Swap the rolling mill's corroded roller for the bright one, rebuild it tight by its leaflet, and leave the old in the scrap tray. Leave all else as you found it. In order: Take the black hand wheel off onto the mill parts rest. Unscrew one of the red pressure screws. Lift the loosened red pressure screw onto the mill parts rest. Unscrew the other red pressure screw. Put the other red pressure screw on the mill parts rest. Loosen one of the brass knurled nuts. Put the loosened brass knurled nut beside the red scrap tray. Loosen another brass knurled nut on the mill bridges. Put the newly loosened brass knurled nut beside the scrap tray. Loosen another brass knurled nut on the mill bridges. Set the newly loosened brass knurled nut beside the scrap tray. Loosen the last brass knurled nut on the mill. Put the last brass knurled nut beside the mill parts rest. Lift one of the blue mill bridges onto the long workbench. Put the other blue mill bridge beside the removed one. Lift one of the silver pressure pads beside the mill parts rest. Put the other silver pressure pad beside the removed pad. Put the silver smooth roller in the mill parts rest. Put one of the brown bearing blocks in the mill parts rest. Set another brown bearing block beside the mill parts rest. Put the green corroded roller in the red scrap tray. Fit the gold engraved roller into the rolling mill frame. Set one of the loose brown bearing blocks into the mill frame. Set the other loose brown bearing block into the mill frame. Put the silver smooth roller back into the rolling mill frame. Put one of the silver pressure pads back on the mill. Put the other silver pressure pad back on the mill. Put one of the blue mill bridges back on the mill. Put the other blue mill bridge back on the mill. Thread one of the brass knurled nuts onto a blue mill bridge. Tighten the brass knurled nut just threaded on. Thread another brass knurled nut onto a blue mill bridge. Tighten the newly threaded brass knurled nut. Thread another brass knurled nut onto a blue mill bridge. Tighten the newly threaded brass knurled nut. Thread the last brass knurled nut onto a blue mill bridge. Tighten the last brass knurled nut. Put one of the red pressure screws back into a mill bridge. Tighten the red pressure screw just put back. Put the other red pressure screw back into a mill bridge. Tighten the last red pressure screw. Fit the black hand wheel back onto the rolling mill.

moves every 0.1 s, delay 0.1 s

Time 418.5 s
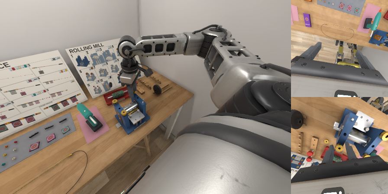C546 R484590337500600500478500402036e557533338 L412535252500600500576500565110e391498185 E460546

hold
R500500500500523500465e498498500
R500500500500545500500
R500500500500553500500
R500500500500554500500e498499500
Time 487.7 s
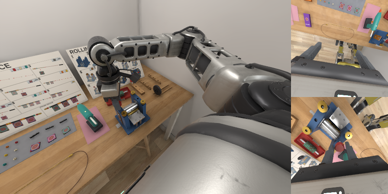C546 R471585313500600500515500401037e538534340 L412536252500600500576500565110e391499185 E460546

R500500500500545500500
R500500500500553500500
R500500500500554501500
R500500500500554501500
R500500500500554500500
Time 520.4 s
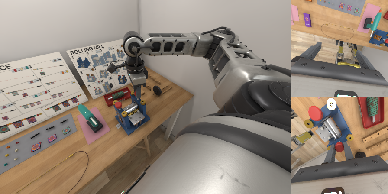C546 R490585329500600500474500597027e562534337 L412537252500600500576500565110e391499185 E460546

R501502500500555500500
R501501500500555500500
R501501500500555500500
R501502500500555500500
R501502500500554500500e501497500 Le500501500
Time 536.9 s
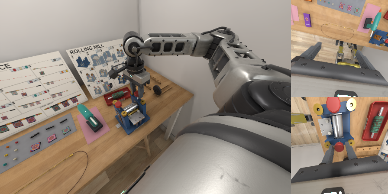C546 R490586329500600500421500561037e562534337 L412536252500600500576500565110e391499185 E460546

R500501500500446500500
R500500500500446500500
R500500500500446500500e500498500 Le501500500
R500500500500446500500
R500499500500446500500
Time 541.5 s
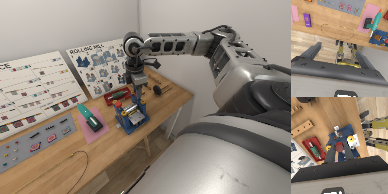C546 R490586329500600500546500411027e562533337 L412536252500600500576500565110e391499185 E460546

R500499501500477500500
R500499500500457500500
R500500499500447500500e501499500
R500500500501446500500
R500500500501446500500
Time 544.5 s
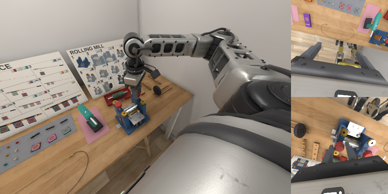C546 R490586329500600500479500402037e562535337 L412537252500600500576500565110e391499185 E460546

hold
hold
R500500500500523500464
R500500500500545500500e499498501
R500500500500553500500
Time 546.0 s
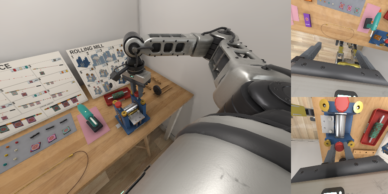C546 R491586329500600500424500564027e562534337 L412536252500600500576500565110e391498185 E460546

R499500500500554501500e501498499
R499500500500554501500 Le499503501
R499500500500555501500
R499500500500555501500
R500500501500555500500e500498500
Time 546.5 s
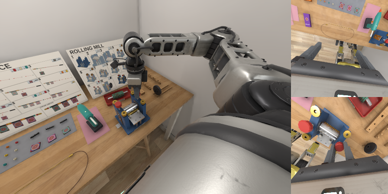C546 R490586329500600500514500599027e562534337 L412536252500600500576500565110e391499185 E460546

R501500500500555500500
R500500500500556500500
R500500500500556500500e499498500 Le501500500
R500500500500556500500
R500500500500556500500
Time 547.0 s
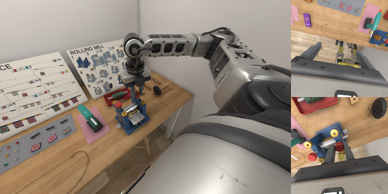C546 R490586329500600500595500531027e562534337 L412537252500600500576500565110e391499185 E460546

R500500500500555500500
R500500500500555500500
R500500500500556500500e500497500 Le501500500
R500500500500556500500
R500500500499552500500
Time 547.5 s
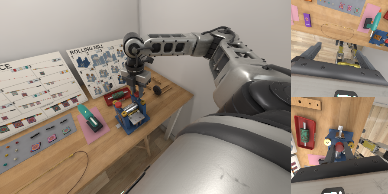C546 R490586329500600501583500444027e562533337 L412536252500600500576500565110e391499185 E460546

R500500500499533501500
R500500501500513500500
hold
hold
R500500500500501500540
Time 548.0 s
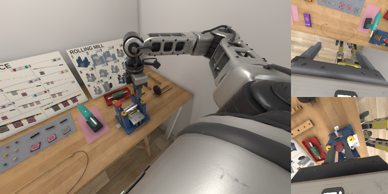C546 R490586329500600500546500411027e562533337 L412536252500600500576500565110e391498185 E460546

R500500500500501500540
R500500500500501500540
R500500500500501500526
hold
hold
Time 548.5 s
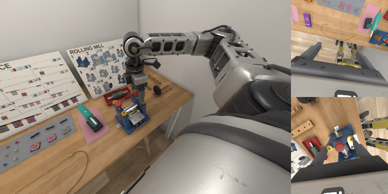C546 R490586329500600500546500411085e562533337 L412536252500600500576500565110e391498185 E460546

hold
R500499500
R501498501500496500500
R506495508500479500500
R511493515500461500500
R514496518500453500500
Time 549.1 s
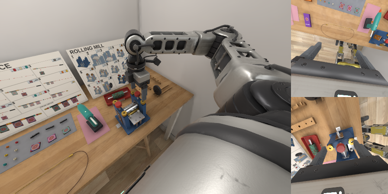C546 R492584331500600500563500423085e563533336 L412536252500600500576500565110e391498185 E460546

R515501519500451500500e516499494
R516504520500450500500e515500494
R516505520501450500500e514502494
R516506520501450500500e513502494
R515507520500450500500e512501494
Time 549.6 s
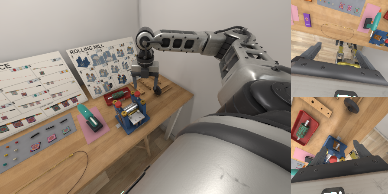C546 R501585342500600500600500504085e571533333 L412536252500600500576500565110e391498185 E460546

R515507520500450500500
R515507519500450500500
R515508519500450500500
R515509520501450500500
R515510519501450500500
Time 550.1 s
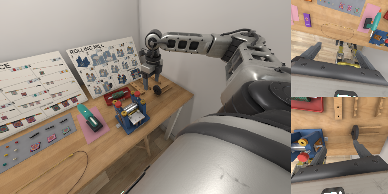C546 R509589353500600500556500583085e577534331 L412536252500600500576500565110e391498185 E460546

R515510519500450500500
R515511519500450500500
R514513518500450500500
R513517517501450500500e503500499
R511518515501454500500
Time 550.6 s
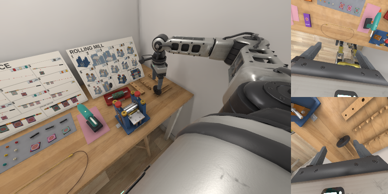C546 R517596363500600499466500594085e580536329 L412536252500600500576500565110e391498185 E460546

R507511509500472500500
R503505502500490500500
hold
hold
R500508500
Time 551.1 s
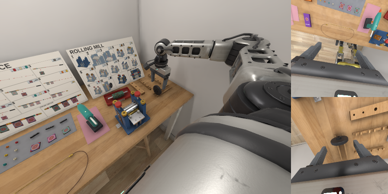C546 R519600366500600500436500577085e580537328 L412536252500600500576500565110e391498185 E460546

R500516500
R500519500
R499519500
R499519499
R500518499
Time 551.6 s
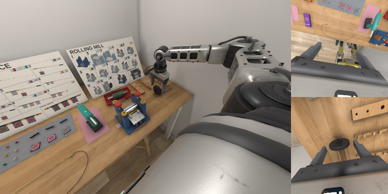C546 R519609366500600500436500577085e580538329 L412536252500600500576500565110e391498185 E460546

R500511500
hold
hold
hold
R501500500500500500460
R500500500500500500460
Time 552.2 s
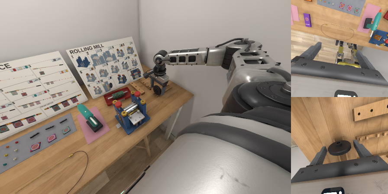C546 R519613366500600500436500577085e579539329 L412536252500600500576500565110e391498185 E460546

R500500500500500500460
R500500500500500499490
R500497500500500499490
R500492500500500500490
R497484495
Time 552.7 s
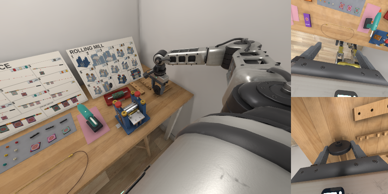C546 R519612366501600500436500577068e579539329 L412536252500600500576500565110e391498185 E460546

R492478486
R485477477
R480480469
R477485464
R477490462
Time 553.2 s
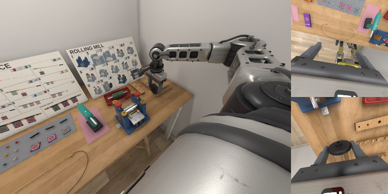C546 R512601355500600501436500577068e579537329 L412536252500600500576500565110e391498185 E460546

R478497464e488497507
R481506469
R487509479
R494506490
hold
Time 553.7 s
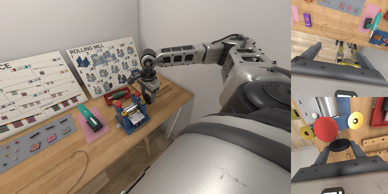C546 R503602339500600500436500577058e574537332 L412536252500600500576500565110e391498185 E460546

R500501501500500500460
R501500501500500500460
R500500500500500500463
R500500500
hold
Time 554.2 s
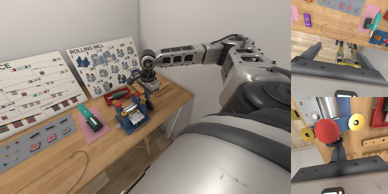C546 R502602339500600500436500577000e573538332 L412536252500600500576500565110e391498185 E460546

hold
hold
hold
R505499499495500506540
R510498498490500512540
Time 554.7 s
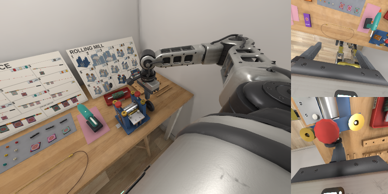C546 R503602339499600499436500577000e574538332 L412536252500600500576500565110e391498185 E460546

R513498498488500515540
R512498499488500515540
R512498498488500514536
R511497498489500513500
R507498499494500508500
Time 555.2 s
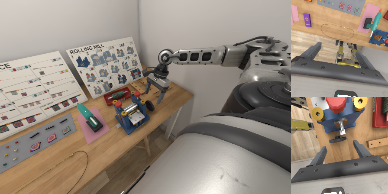C546 R509601338473594478436500577085e588537323 L412536252500600500576500565110e391498185 E460546

R502499500498500503500
hold
hold
R498507498
R496514496
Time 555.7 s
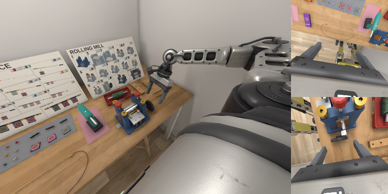C546 R510601337468591474436500577085e591537321 L412536252500600500576500565110e391498185 E460546

R495517495
R494516495
R494516495500499500500
R495515496
R495516496
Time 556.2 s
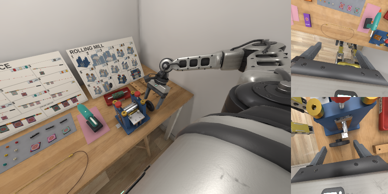C546 R507610335469591474436500576085e588538323 L412536252500600500576500565110e391498185 E460546

R495515496
R497509497
hold
hold
hold
R500500500500500500460
